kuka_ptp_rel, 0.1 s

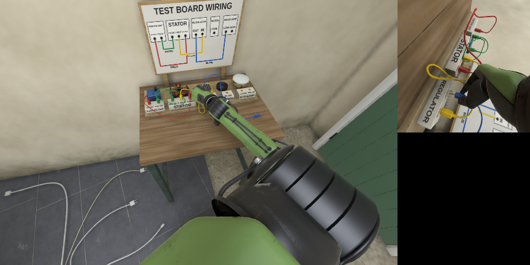R joints 2 39 96 -28 -37, 589 -460 82, 58 -75 -33, 80 61 3, 1, tips 13 34 125, 16 56 127, 7 45 64, -10 43 57. Torso joints 637. Base. Camera 107 -46 613, 46 -37 -81, -63 -78 0

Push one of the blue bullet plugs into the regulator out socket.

PTP_REL {A1 0.32, A2 -0.33, A3 -0.21, A4 -0.04, A5 -0.39}
GRIP(0.0)
